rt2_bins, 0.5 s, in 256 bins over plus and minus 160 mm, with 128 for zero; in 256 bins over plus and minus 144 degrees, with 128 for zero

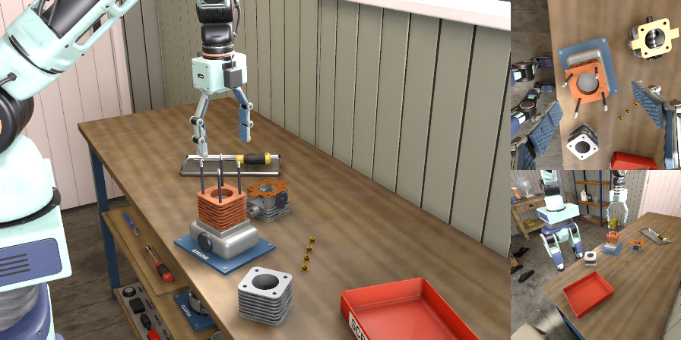R 445 237 246, 1 0 -100, 93 35 1, 104. Base. Camera 97 -823 680, 33 85 -41, 93 -38 -3

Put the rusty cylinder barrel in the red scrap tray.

0 117 120 122 128 128 128 63 128 128 128
